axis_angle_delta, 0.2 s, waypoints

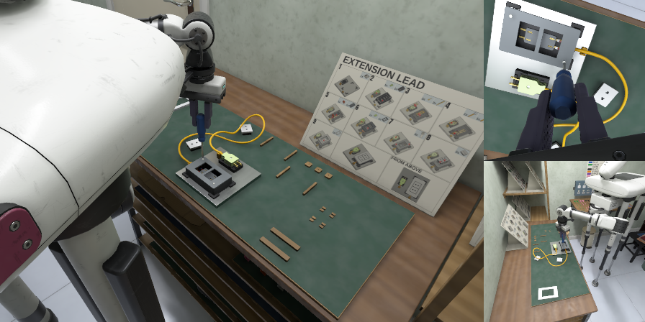R 593 -11 175, -3 2 -100, -13 99 2, 22. Base. Camera -12 -348 636, 71 26 -65, 37 -93 2

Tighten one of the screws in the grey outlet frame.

position: -0.2 0.2 0.0; rotation: 0.00 -0.02 1.00 55.3; gripper: 1.3
base: 0.0 0.0 0.0
